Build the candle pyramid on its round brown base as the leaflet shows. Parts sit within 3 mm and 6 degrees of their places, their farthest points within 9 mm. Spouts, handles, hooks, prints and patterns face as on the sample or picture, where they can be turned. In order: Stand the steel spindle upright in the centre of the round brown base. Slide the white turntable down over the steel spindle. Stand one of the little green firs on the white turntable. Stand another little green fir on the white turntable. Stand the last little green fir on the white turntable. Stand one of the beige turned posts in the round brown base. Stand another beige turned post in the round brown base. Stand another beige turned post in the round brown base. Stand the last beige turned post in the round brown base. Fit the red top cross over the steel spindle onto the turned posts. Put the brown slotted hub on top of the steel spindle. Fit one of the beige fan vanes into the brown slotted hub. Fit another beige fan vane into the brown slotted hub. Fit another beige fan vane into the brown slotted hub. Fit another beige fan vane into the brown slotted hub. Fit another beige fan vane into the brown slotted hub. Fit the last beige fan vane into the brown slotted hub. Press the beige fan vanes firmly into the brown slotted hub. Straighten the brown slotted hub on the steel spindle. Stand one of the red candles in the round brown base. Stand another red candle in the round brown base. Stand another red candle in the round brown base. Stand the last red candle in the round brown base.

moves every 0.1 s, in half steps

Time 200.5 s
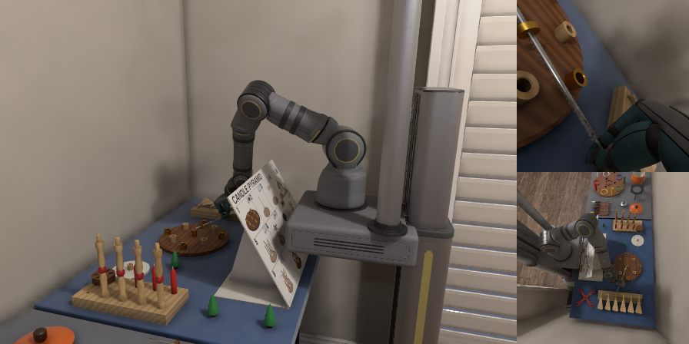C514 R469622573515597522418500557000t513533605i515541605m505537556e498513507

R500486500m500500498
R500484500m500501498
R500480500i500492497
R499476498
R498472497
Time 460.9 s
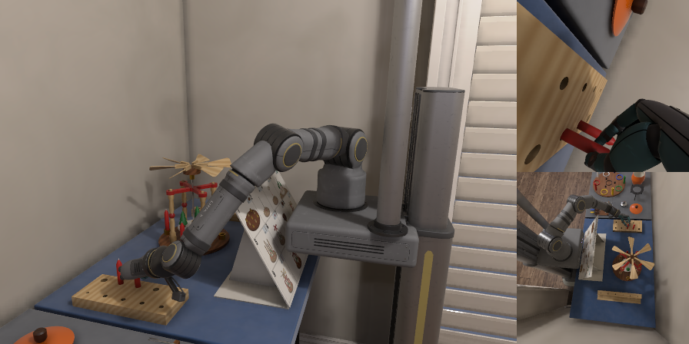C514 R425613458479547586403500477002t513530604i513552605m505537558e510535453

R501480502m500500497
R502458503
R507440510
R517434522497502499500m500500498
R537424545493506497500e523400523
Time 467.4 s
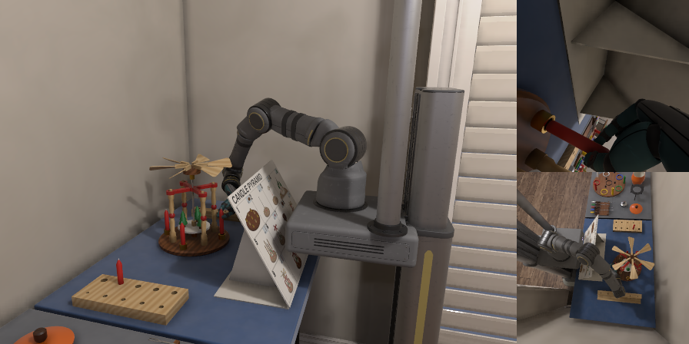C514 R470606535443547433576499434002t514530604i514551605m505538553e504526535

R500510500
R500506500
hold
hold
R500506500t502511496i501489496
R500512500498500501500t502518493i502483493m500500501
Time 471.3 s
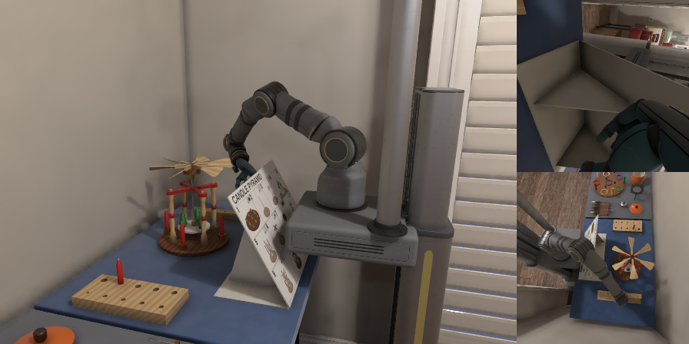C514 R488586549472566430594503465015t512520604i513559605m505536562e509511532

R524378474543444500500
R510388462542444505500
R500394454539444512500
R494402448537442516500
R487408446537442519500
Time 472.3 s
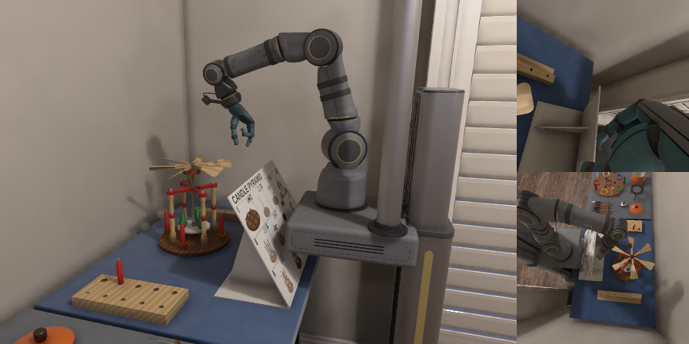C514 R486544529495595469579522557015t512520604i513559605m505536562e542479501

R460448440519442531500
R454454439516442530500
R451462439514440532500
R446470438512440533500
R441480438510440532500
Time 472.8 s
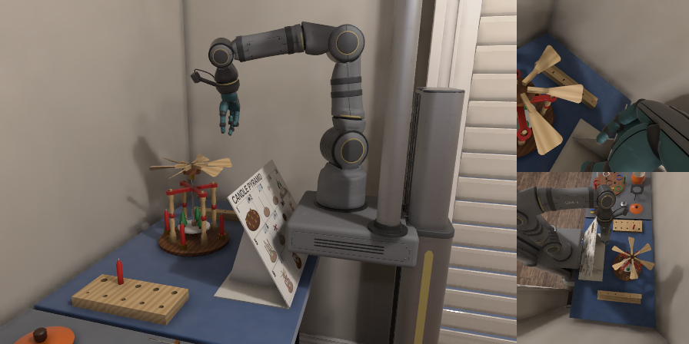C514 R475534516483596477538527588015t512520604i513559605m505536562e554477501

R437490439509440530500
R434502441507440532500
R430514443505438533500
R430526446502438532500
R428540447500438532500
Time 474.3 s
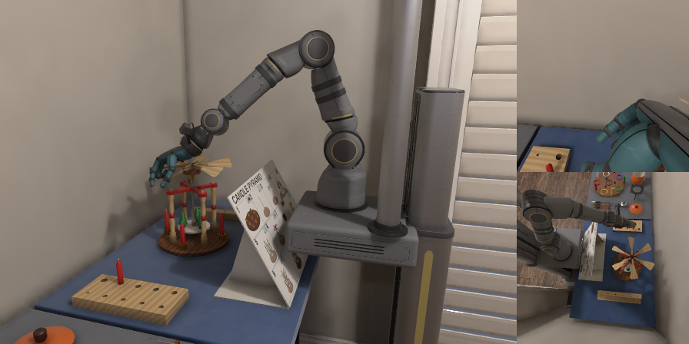C514 R433566483471579446418509556015t512520604i513559605m505536562e533482502

R453582474498488511500
R445608462501494509500e394564511
R444626456506498508500e387576480
R446630457506502506500e394584465
R453622459505504504500
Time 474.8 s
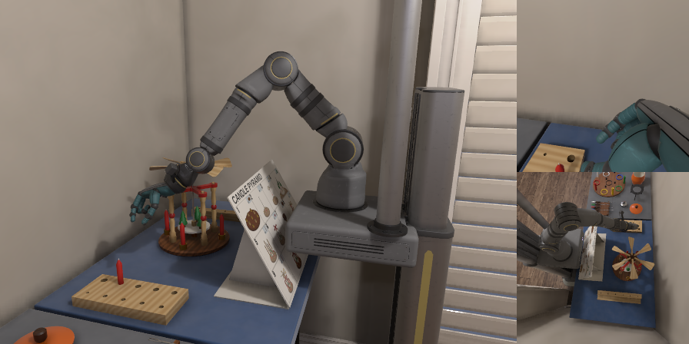C514 R422589474469578445414502551015t512520604i513559605m505536562e510496506

R463606463504504502500
R473576470
R484548480
R492522491
hold
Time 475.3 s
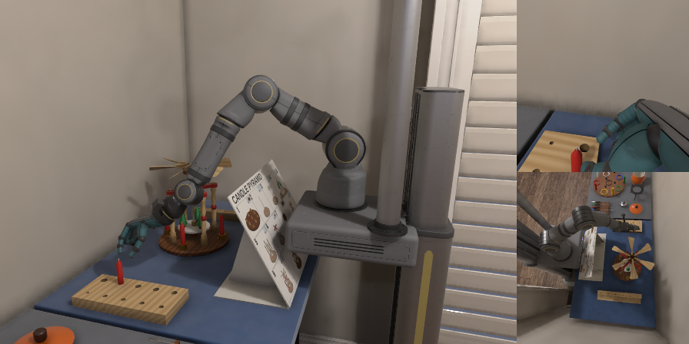C514 R416605468468578447415500553015t512520604i513559605m505536562e500509500

hold
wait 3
R501498504
hold
hold
hold
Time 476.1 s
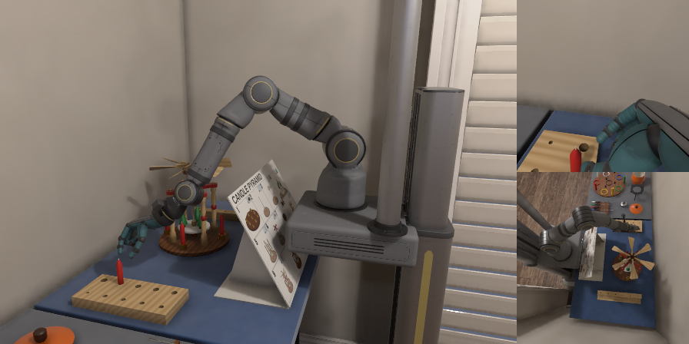C514 R415605468467578447415500553015t512520604i513559605m505536562e500509500

R497510492503498501500
R494522485
R491532480
R491534480
R490526482
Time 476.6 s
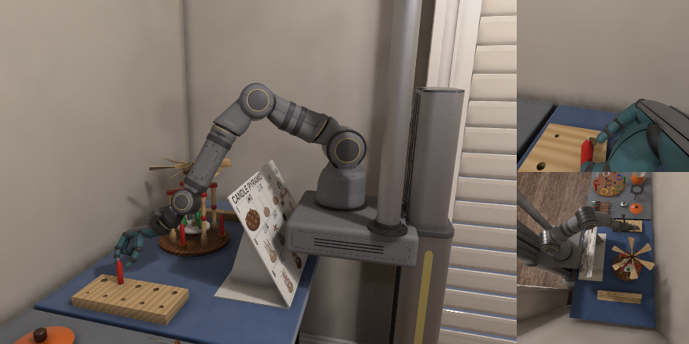C514 R414611464468579448415500552015t512520604i513559605m505536562e497513497

R491518487
R496510493
hold
hold
hold
Rt500504501i500497501
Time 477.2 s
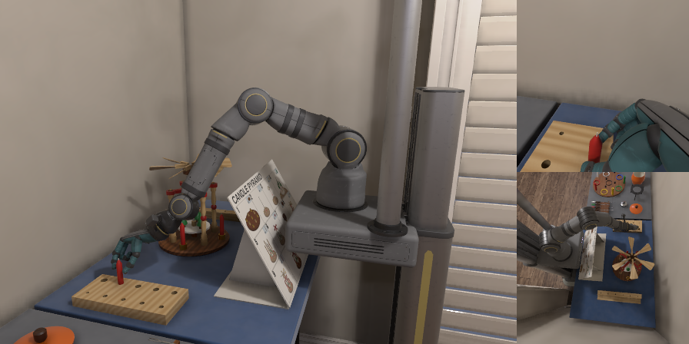C514 R413613463468579448415500552015t512520604i513559605m505536562e496516496

hold
Rt500504500i500496500
Rt500505500i500494500
Rt500505500i500494500
Ri500494500
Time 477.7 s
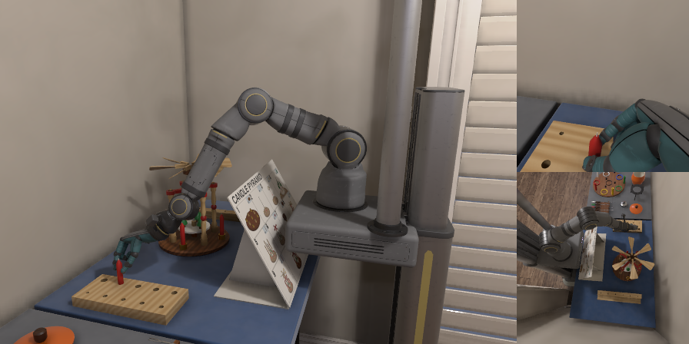C514 R413613463468579448415500552005t513527605i513552606m505536562e496516496

Rt500505500i501493500
Rt500502499i500497499
Rt501506498i501494498m500500499
Rt501510496i502490496m500500497
Rt501511497
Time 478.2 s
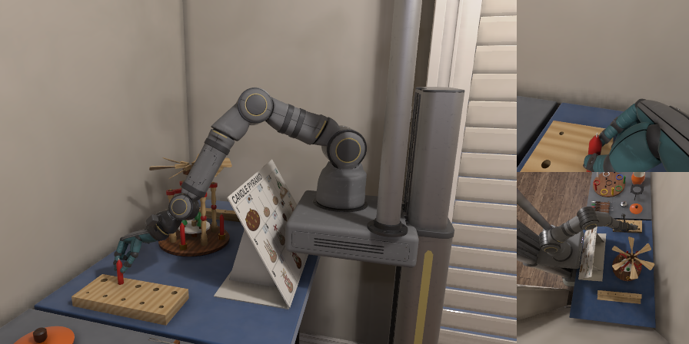C514 R413613463468579448415500552003t513528604i514550606m505536560e496516496

Rm500500497
Ri501490497m500500497
hold
Rm500500497
hold
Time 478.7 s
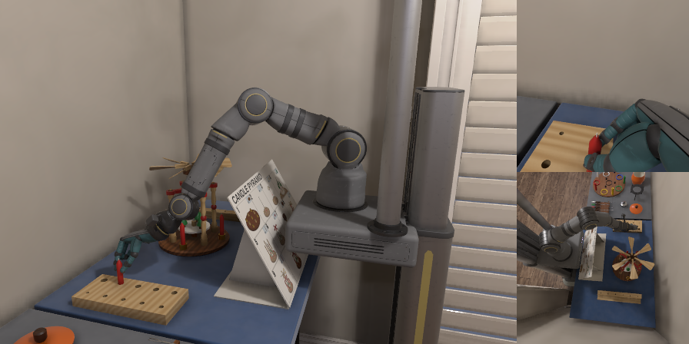C514 R413613463468579448415500552003t513528605i513550606m506537556e496516496

R501488502
R501468502m500500498
R500446507
R500428514
R501412533m500501498
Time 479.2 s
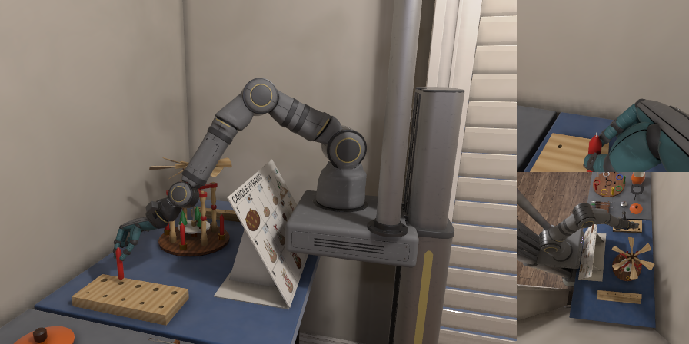C514 R413603464468579448415499552003t513528605i513550606m506537554e499510496

R505394557
R511384580
R517380593501498497500
R521384599
R526386603502498496500
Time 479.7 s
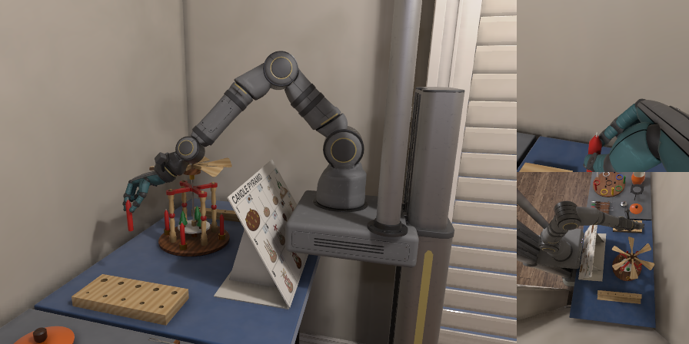C514 R416577483469579448414500552003t513528605i513550606m506538553e513494505

R532392604503498498500
R536396606503494498500
R540400608502492499500
R545404612501488497500
R550408616501486497500
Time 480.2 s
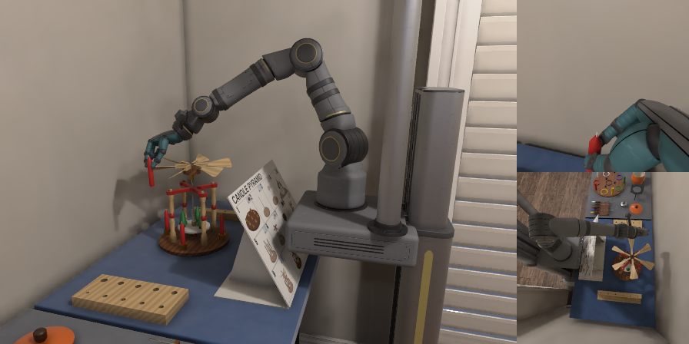C514 R425554507473581448412501547003t513528605i513550606m506538553e532485519

R554414618501484497500
R557422621502484499500
R560430624500482500500
R565442628500482500500
R568454633498480501500
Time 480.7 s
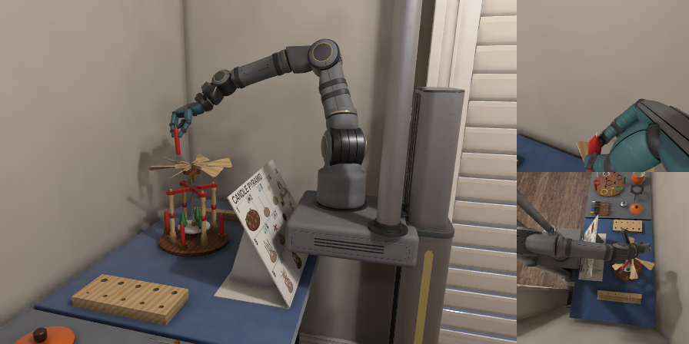C514 R439538535481582446406501535003t513528605i513550606m506538553e546485529

R569474634498480501500
R569494637497480499500
R565520635497480499500
R557546630497480499500
R547574620498480501500
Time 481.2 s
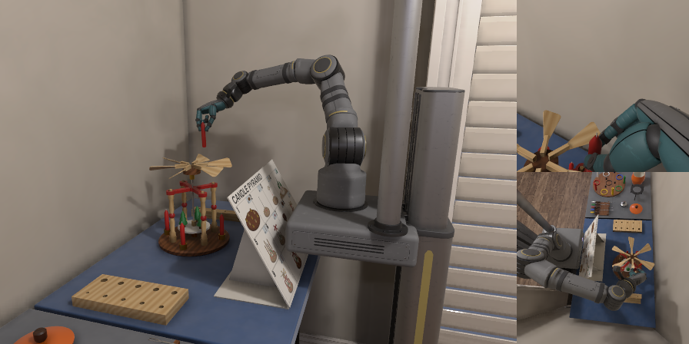C514 R454541565489581442402501519003t513528605i513550606m506538553e551495544

R536598606498482501500
R522618586497482499500
R508634565497482499500
R495644539497482499500
R486648515498484501500
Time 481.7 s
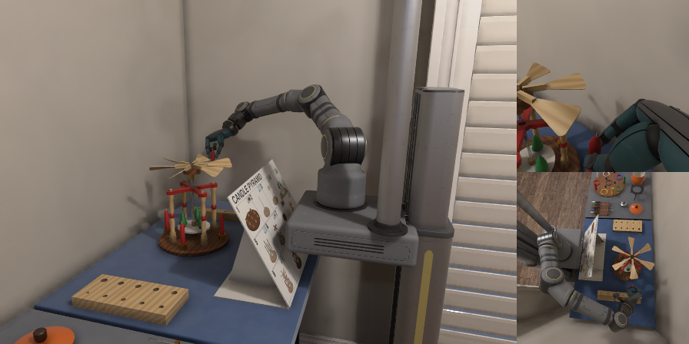C514 R458569581497579439400500505003t513528605i513550606m506538553e544517558

R477646487498486501500
R470640460498486501500
R470626438500488500500
R472604423500490500500
R478578425500494500500
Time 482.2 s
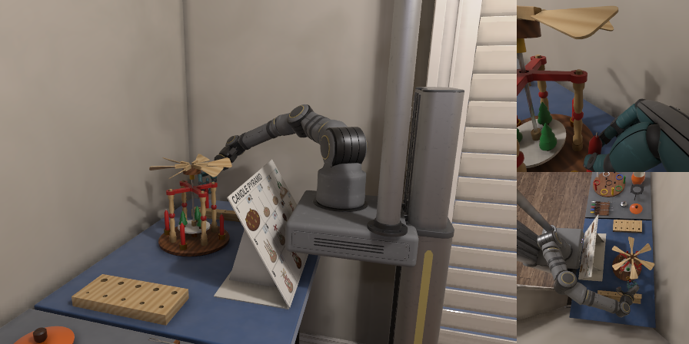C514 R452599570503579438400500495003t513528605i513550606m506538553e536533561

R484550441500496500500
R491526465
R496510483
hold
hold
hold
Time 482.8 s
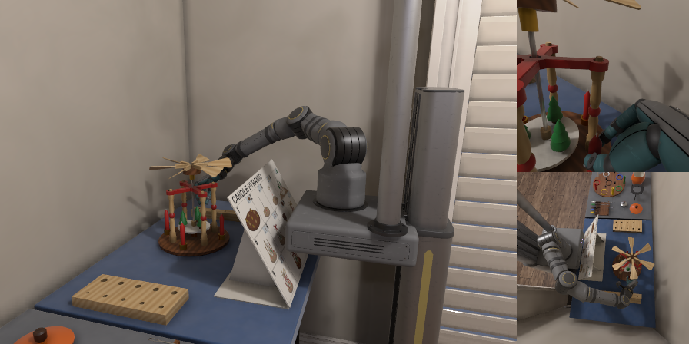C514 R451604563504579438400500494003t513528605i513550606m506538553e536534561

R500506500501500502500
R500514500
R500518500
R500516500501500502500
R500510500
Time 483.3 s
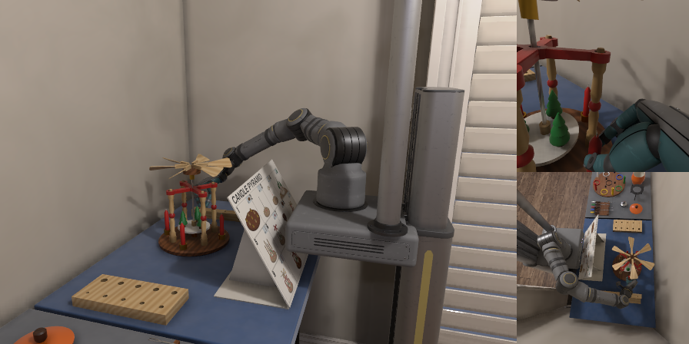C514 R451607563503579439400499494003t513528605i513550606m506538553e535536561

hold
hold
R500506500499500503500t501513496i502488495
R500510500t502520493i503481492m500500501
R500516500t502523490i504478489
R499522498t502523490i502477489
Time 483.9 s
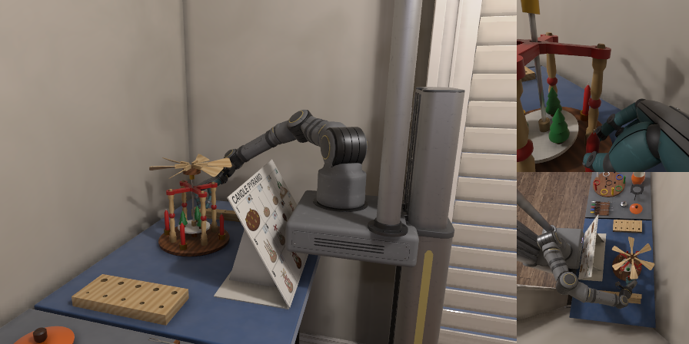C514 R451608564502579439400497494002t515529604i521549606m506538553e536537561

R498522497
R499524498m500500499
R500518500500498500500
hold
hold
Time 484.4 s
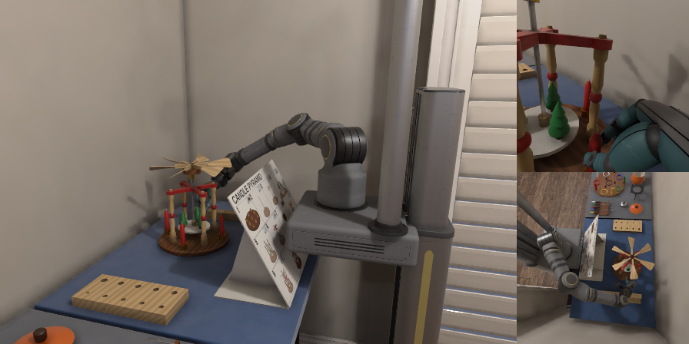C514 R451611563502579438400497493002t514529604i513549605m506538553e535540561

hold
hold
R500504500500500500500t500515495i502485494
R500500500t500504499i500496499
R500498500t500499500i500501500
Rt500499500i500501500
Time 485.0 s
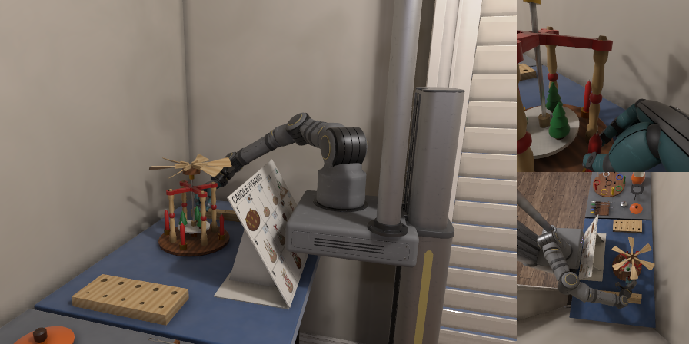C514 R451610563502579438400497493004t514528605i513551606m506538553e535540561

Rt500498500i500502500
R500500500t500498500i500502500
Rt500493500i500507500m500500502
Rt499493500m500497504
Rt499495500m500500505
Rm500500505
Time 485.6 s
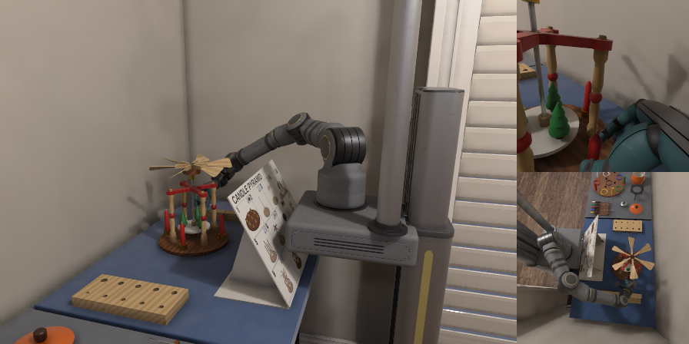C514 R451610563502579438400497493014t513521605i513558606m506536556e535540561

R500500500m500500505
Rm500500505
R501502497m500500502
Rm500500502
hold
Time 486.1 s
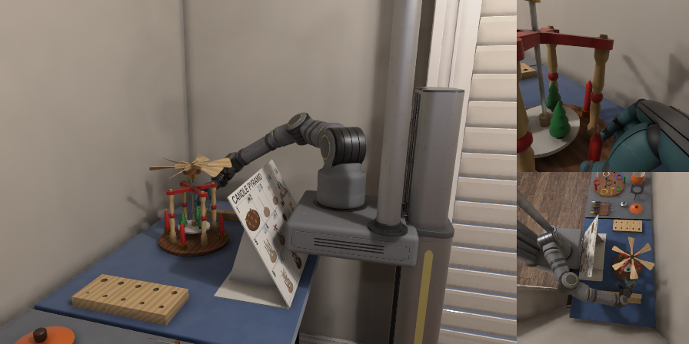C514 R451611563502579438400497493015t513520605i513559606m506536562e535540561

hold
R499484513t500498500i500502500
R499466527t500493500i500507500
R500444543t500487500i500513500
R504428553t500483500i500516500
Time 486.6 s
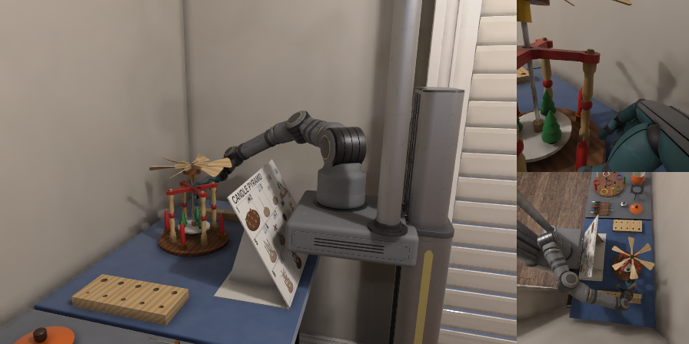C514 R451604569502579438400497493028t513512605i513568606m506536562e535538561

R515408562499502503500t500485500i500515500
R528390566499504503500i500509499
R541376557507508503500
R549370540514512503500e565410497
R552366508523514501500e587380479
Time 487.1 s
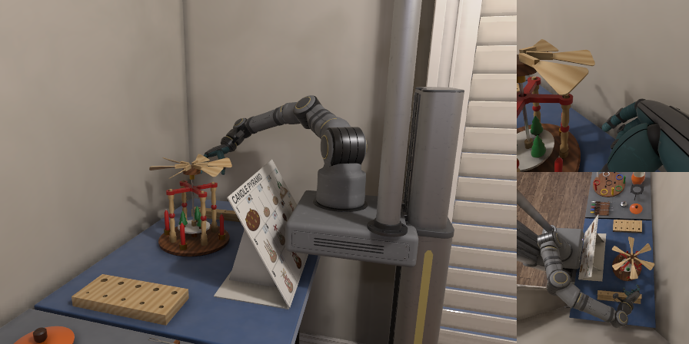C514 R458578581497582443400495499046t513499605i513579605m506536563e541526561

R549366476530516501500
R538374438538516499500
R522392408541516496500
R497418381543514492500
R475446367541514489500
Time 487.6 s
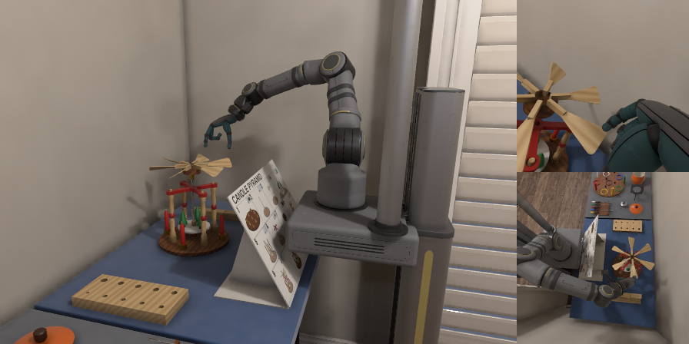C514 R464553565493596472401495510046t513499605i513580605m506536563e557493542

R450478365540512488500
R434504373537512487500
R425526396532508490500
R430538422524506493500
R446538452515504497500
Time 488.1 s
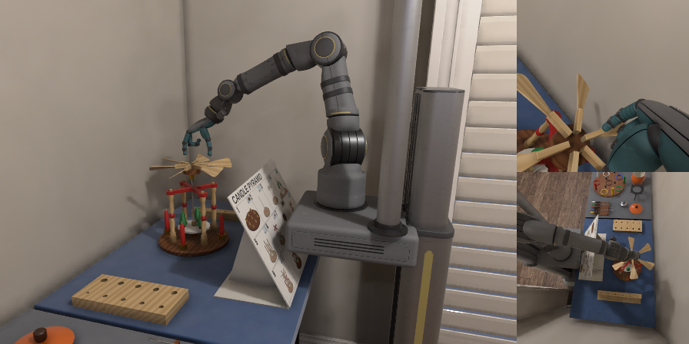C514 R449557541499600497401500517046t513499605i513580605m506536563e546481519

R466532475509504499500
R483520490
hold
hold
hold
R499518503
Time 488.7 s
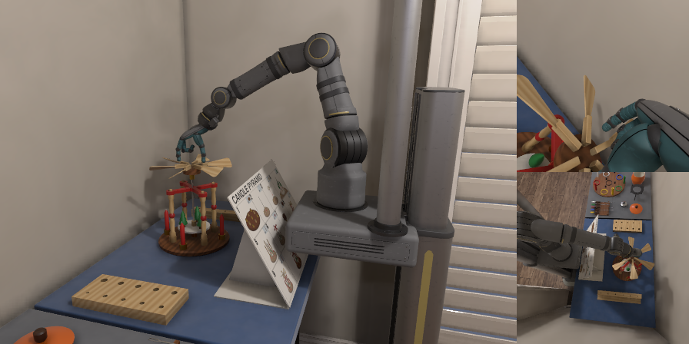C514 R446560539500600500402500518046t513499605i513580605m506536563e542482519

R499536503502500499500
R499544503
R501538502
R501522502
hold
